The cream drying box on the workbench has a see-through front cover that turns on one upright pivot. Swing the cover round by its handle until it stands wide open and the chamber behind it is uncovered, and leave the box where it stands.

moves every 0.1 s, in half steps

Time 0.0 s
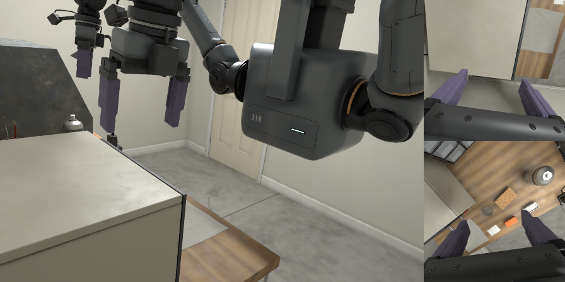C518 R407535470494599490471508596094e463465532 L472535361490599508577502564094e557466364

hold
R500494500 L500494500
R500482500e500482500 L500482500e500482500
R500464500e500464500 L500466500e500464500
R499452498e502456499 L497452499e501456502
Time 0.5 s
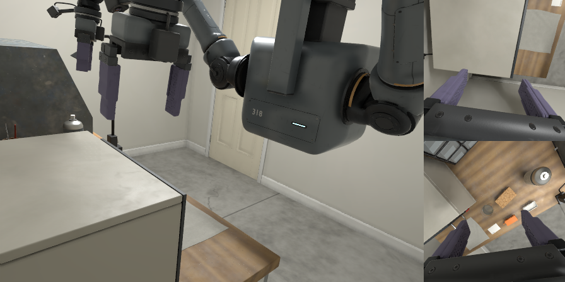C518 R407529470494599490471508596094e463461532 L472529361490599509577502564094e557462364

R500452500e503456497 L500452500e499456504
R500456500e501458497 L500456500e501458502
R500460500e500460500 L500460500e500460500
R500466500e499462503 L500464500e499462498
R500478500e495470504 L500478500e499470492
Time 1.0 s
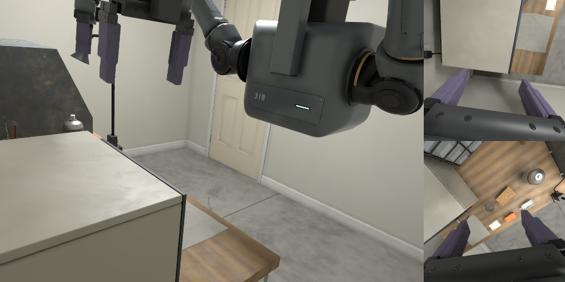C518 R407518470494599490471508596094e464449531 L472518361490599508577502564094e557450365

hold
hold
hold
hold
hold
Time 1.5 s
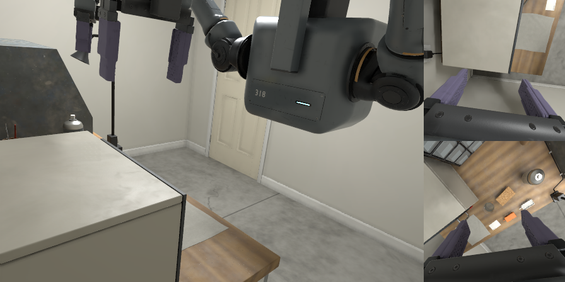C518 R407518470494599490471508596094e463448532 L472518360490599508577502564094e557448364

B498499500
B493496498
L501500502 B485492496
B476487494
B468482493
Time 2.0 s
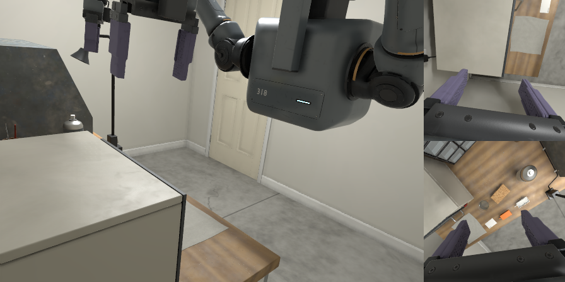C518 R410518480494599490473508596094e466447539 L474517370490599509577502563094e558448370

B461479491
B455476490
B450473489
B446471488
B443469486
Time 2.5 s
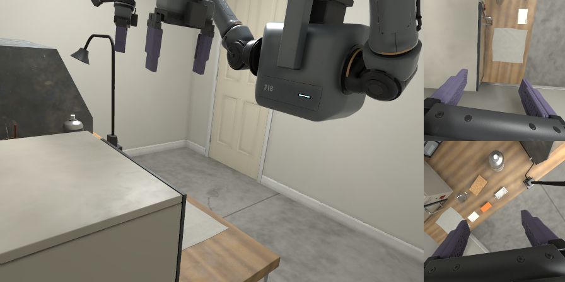C518 R421518516494599490477508597094e479447571 L480517404490599509580502560094e564448398

B442469486
B442469486
B443469487
B445470487
B448472488
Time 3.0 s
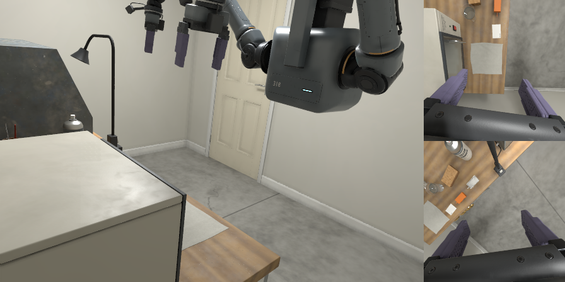C518 R436518558493599491482508598094e497448610 L489517442491599510583502555094e573448433

B452475489
B458478490
B465481492
B473484494
B480489495
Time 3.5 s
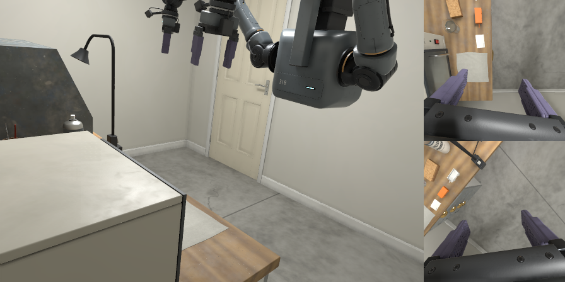C518 R447518584493599491485508599094e511448636 L496518466491599510585502553094e580448456

B488494497
hold
hold
hold
hold
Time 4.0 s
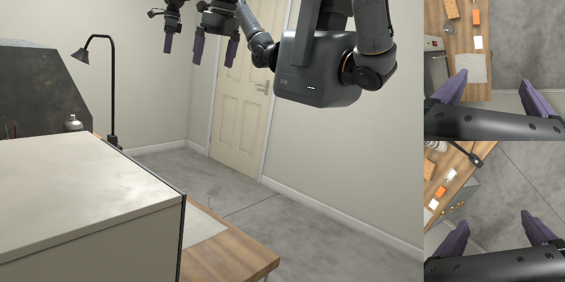C518 R448518586493599491486508599094e513448639 L497517468491599510585502553094e581448459

hold
L492508494501492504496
L484518489503484508490
L480526486502476512500
L477530482503472514484
